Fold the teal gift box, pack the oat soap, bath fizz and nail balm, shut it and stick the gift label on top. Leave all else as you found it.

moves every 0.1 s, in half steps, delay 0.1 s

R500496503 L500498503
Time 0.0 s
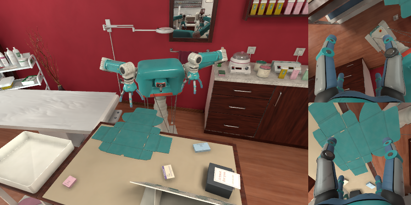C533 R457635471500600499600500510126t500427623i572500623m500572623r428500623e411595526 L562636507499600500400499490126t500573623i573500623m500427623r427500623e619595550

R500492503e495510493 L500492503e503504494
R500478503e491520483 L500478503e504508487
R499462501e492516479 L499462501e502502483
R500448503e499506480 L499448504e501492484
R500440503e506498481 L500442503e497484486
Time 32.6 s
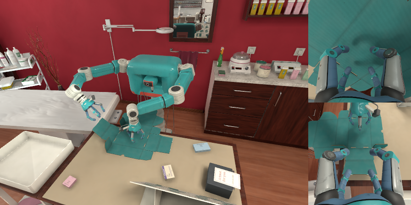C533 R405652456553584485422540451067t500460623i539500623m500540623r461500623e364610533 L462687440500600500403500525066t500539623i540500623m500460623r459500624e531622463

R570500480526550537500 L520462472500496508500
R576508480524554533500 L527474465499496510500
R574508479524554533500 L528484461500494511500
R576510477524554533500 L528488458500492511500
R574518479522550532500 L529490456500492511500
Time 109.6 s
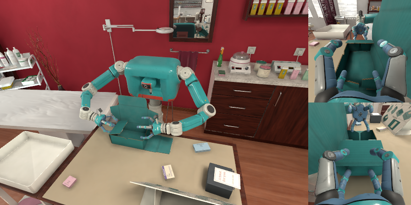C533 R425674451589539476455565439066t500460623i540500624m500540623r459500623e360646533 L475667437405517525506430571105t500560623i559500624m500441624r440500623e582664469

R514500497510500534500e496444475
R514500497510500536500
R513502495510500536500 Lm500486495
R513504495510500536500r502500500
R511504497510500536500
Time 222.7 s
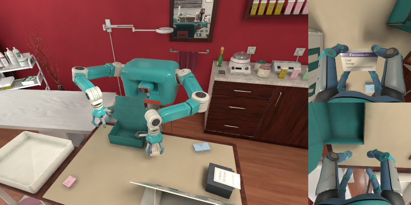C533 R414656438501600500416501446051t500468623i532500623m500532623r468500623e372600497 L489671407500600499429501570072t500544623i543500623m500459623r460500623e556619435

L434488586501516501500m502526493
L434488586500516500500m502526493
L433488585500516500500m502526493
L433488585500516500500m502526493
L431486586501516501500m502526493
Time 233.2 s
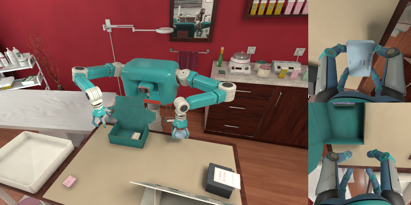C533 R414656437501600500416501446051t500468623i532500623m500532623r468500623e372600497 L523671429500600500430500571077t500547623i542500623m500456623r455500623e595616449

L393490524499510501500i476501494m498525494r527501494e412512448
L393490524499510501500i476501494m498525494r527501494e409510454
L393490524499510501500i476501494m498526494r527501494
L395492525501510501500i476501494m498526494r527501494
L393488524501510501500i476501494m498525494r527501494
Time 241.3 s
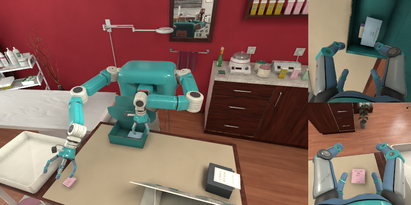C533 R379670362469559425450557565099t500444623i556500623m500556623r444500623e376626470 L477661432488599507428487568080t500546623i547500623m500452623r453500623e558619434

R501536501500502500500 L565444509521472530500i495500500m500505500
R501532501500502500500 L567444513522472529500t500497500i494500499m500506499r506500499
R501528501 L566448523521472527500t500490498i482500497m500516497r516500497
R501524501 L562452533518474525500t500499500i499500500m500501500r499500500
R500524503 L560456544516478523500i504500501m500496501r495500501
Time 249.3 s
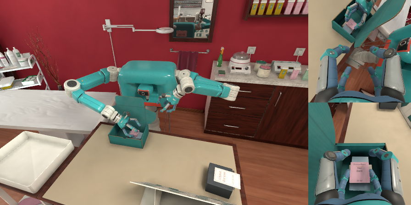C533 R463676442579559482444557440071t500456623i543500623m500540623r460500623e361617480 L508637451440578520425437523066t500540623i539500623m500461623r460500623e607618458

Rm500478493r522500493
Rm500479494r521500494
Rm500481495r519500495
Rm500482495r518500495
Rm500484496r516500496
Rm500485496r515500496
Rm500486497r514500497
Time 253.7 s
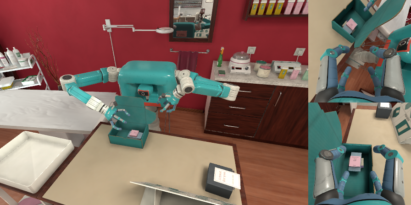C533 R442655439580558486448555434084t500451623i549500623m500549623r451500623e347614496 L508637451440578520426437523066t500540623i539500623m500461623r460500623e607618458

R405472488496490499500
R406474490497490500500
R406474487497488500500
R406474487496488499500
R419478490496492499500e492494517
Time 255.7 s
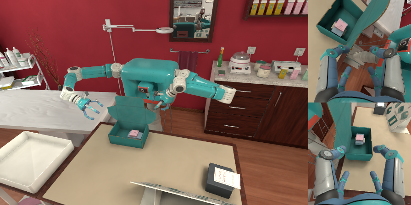C533 R401647456580557482447552433084t500451623i549500623m500549623r451500623e343614536 L500637458444578527429437533066t500540623i539500623m500461623r460500623e599618452

hold
L500498500
hold
hold
R519468526480502495500t500506500i494500500m500494500r506500500 L487508505 B500500500
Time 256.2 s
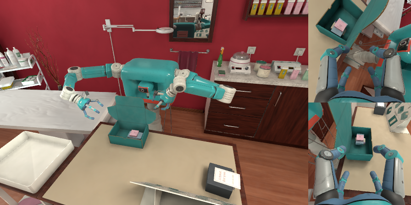C533 R402646456580557481447552432084t500451623i549500623m500549623r451500623e343614536 L500638458444578527429437533066t500540623i539500623m500461623r460500623e599618452

R539442549459502492500t500512500i488500500m500488500r512500500 L475516507500498500500
R549448570449502491500t500512500i488500500m500488500r512500500 L481510509
R554470577447502489500t500511500i488500500m500488500r512500500
R557490571446504488500t500504499i493500499m500493499r507500499
R552504556444504487500t500515496i479500494m500479494r521500494
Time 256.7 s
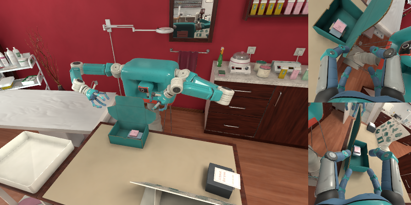C533 R416637473583533456448519417053t500467623i533500622m500533623r467500623e340611560 L496640459444578527429437532066t500540623i539500623m500461623r460500623e596620450

R543508524443502488500t500502500i497500500m500497500r503500500
R534504493447502489500t500512497i485500496m500484495r516500495e500606500
R521500486466502493500t500495502i507500503m500507503r493500503
Rm500507502
Rr490500503
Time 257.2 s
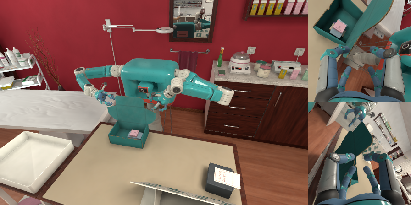C533 R421638473584513447447496415043t500471623i528500622m500527622r473500622e340627564 L496640459444578527429437532066t500540623i539500623m500461623r460500623e596620450

hold
hold
hold
L501500501
hold
hold
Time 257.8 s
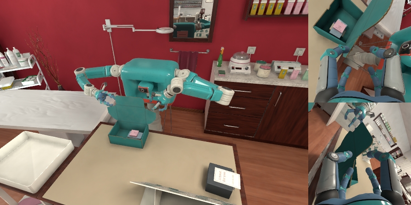C533 R422638473584513447447496415050t500468623i531500623m500531623r468500623e340627564 L497640459443578527429437532066t500540623i539500623m500461623r460500623e596620450

hold
R523500508493502502500
R543502512486504503500e502526491
R547500508e502524480
R544498500494502500500
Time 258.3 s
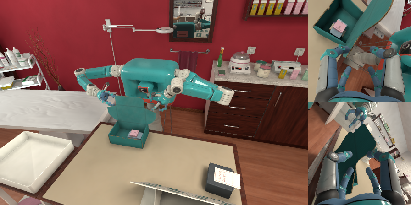C533 R427639474583511445446490416050t500468623i532500623m500531623r468500623e340631561 L497640459443578527429437532066t500540623i539500623m500461623r460500623e596620450

R544498494
R539498493503500500500
R524490495525500493500
R507484498546500488500
R499482499559500486500
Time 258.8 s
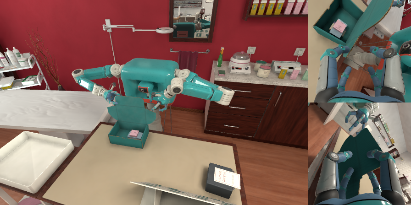C533 R436638473583514446446501416050t500468623i532500623m500531623r468500623e340621551 L496640459444578527429437532066t500540623i539500623m500461623r460500623e596620450

R497482497560502485500
R497484489559504484500
R495488479559506484500
R495490473559506484500
R495492470559508484500
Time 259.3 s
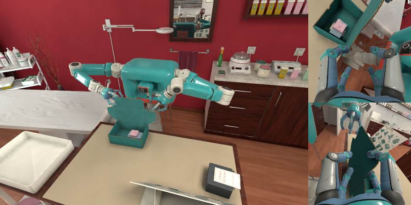C533 R435634469585528456447552433053t500468623i531500623m500534624r468500623e342607545 L497640459443578527429437532066t500540623i539500623m500461623r460500623e596620450

R495496470557510485500m500496499
R495500470559512486500m500494499
R493504472562512486500m500493499
R493506472560514488500m500492499
R496506475562514489500
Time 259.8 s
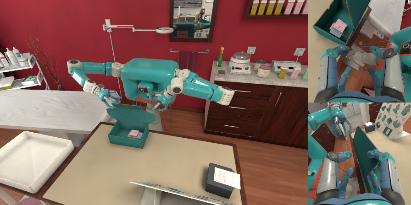C533 R434634460586539466453586480053t500468623i531500623m500534624r468500623e345601535 L497640459443578527429437532066t500540623i539500623m500461623r460500623e596620450

R498508479562514492500i501500500m500493498
R498508482561512493500
R498510485561512496500i502500500m500494498
R498512487562510498500
R500514489561508496500
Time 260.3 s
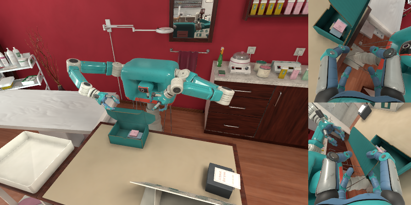C533 R433637455585548480458586529050t500468623i530500623m500532623r468500623e350595525 L497640459443578527429437532066t500540623i539500623m500461623r460500623e596620450

R501514490562504495500i503500501m500495499e526494454
R500516492562502495500i504500501e529498451
R501516493561502496500
R501518496562500495500i505500502
R501518499561500493500i507500502m500497500
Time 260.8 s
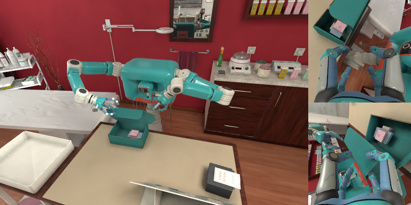C533 R433641453587549506463558573049t500468623i528500622m500530623r468500623e358596512 L497640459443578527429437532066t500540623i539500623m500461623r460500623e596620450

R501518501560500491500i509500502m500498500
R502518504560500491500i510500502
R503518506556498489500i511500502e527532462
R502510504537498493500i511500502e519518477
Ri512500502m500496498e507510490
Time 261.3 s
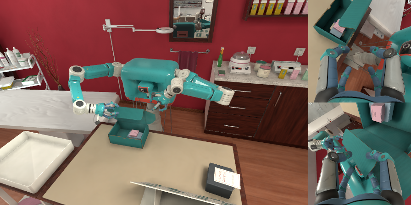C533 R433646454590531530465515592052t500468623i528500622m500533625r468500623e364604503 L497640459444578527429437532066t500540623i539500623m500461623r460500623e596620450

R502498504m500495497
Ri512500502m500494497
hold
R501496501496502502500t500496500i516500502m500497497r496500500
R500488500473502505500t500492500i522500501m500502497r492500500
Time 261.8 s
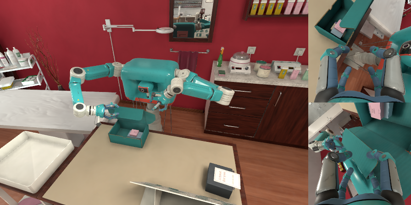C533 R433646454591531529465515592053t500468623i531500622m500534624r468500623e364604503 L497640459443578527429437532066t500540623i539500623m500461623r460500623e596620450

R500480500451504509500i522500501m500502497
R500478503440504512500i519500500m500502498
R499476504435504511500i509500499
R500476506434504510500i493500500m500502501e471470552
R502476510435502508500i488500500m500502502e472474553
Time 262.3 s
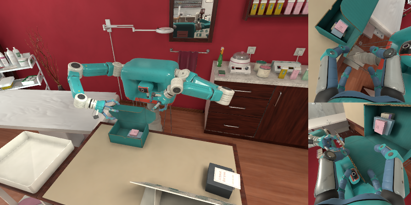C533 R433642453587549503465558573064t500460623i551500623m500538622r461500623e356596514 L497640459443578527429437532066t500540623i539500623m500461623r460500623e596620450

R503478514434502507500i489500500
R502480515435500505500
R502482518435498505500i497500500
R504484522435498505500
R504488525435496505500
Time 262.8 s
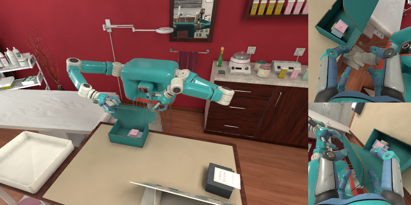C533 R434637457584547473460588527066t500460623i540500623m500540623r461500623e348596529 L497640459443578527429437532066t500540623i539500623m500461623r460500623e596620450

R504490525437494507500
R498492526439492507500
R487492526446492505500
R460494526465494503500
R435496527486496503500e487510564
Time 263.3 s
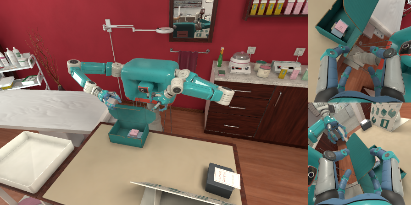C533 R430635463584534458455587479066t500460623i540500623m500540623r461500623e342604543 L497640459443578527429437532066t500540623i539500623m500461623r460500623e596620450

R437490529511490515500
R453480533531486529500
R465476535541484538500
R468482538544482544500
R470514538546482545500
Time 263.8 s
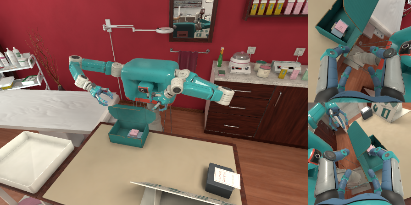C533 R417632473575563480435576493066t500460623i540500623m500540623r461500623e344594548 L497640459443578527429437532066t500540623i539500623m500461623r460500623e596620450

R476544532543484539500
R487536520525490523500
R495512509
hold
hold
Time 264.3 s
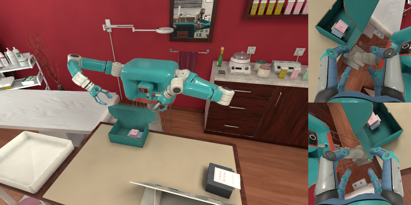C533 R413639478563578499422563502066t500460623i540500623m500540623r461500623e346592542 L497640459443578527429437532066t500540623i539500623m500461623r460500623e596620450

R519510504496500502500 L488510508496502502500
R537520507492500500500 L472522515490504505500
R543524510489502500500 L468526520487506505500
R540522510487502502500 L470526518487506505500
R534520507485500502500 L478522515486506506500
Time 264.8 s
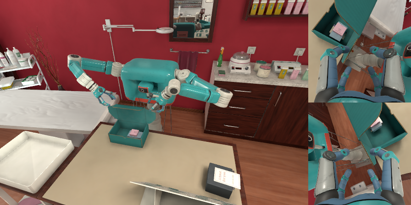C533 R420644479562578494422562499066t500460623i540500623m500540623r461500623e346593540 L491645462442578524432438539066t500540623i539500623m500461623r460500623e591623447

R527518506482498502500 L485518511482506508500
R517516508476496502500e498496511 L492514509479506508500
R507512507472494501500 L496512507476506511500
R500508503472490501500 L500510503476508511500
R497508500475488504500 L503506500476512511500
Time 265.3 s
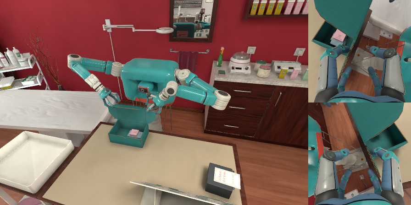C533 R425649479561576480421559483066t500460623i540500623m500540623r461500623e345593543 L488650464437577513439441554066t500540623i540500623m500461623r460500623e592626448

R497506497475488504500 L503504497476514511500
R497504497476486502500 L501506496478514509500
R497504497479488502500 L503506497480512506500e503540508
R497504497482490502500 L500504500482512505500e480596506
R497504497485492502500i498500500 L499502499483510506500e444666516
